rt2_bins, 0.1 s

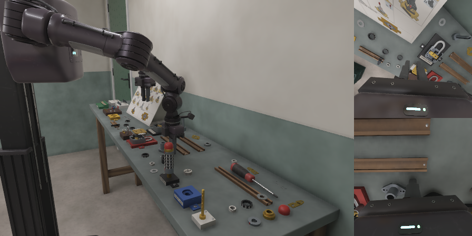R 494 -20 12, 0 0 -100, 41 -91 0, 0. L 382 362 171, 0 0 -100, 77 -64 0, 18. Base. Camera 408 -974 411, 10 96 -26, 99 -11 -1

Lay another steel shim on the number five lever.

0 118 123 128 128 128 128 255 128 128 128 128 128 128 213 128 128 128
